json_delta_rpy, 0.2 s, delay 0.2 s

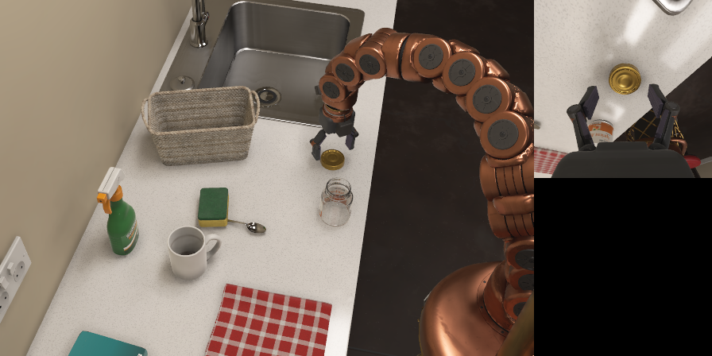R 592 89 46, -1 0 -100, -17 -98 0, 79. Camera -269 870 1263, 54 -37 -76, -55 -84 2

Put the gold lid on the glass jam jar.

{"arm": {"position": {"x": 0.0, "y": -0.5, "z": -10.7}}}
